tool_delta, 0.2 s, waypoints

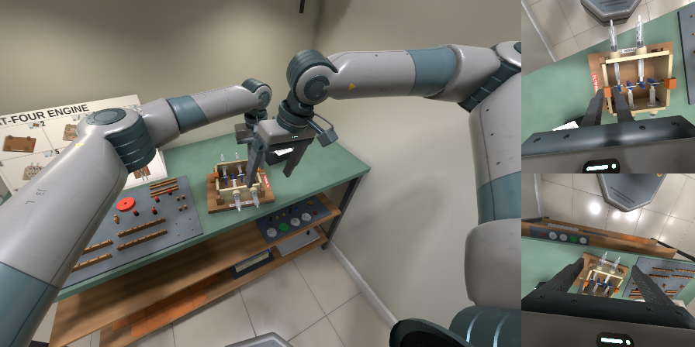R 22 361 372, -24 97 7, -85 -18 -49, 111. L -15 469 538, 0 100 0, -97 0 -23, 24. Base. Head -13 43. Camera 578, 0 69 73, 100 0 0

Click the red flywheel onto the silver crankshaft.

R459558542490489486476 L493532477500500500500 B500500500
